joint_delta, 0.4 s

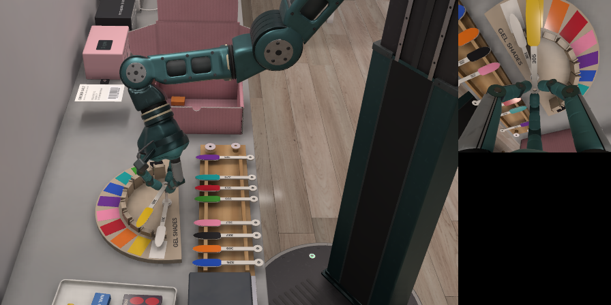R joints 32 26 56 33 -106 57, 446 -164 77, 0 0 -100, 6 -100 0, 14, tips 0 -15 152, 13 8 152, -13 8 152. Torso joints 812. Base. Camera 869 624 897, -46 -62 -64, -82 58 3

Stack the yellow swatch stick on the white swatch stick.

R501501490502513503486t500502499i496497498m503498499
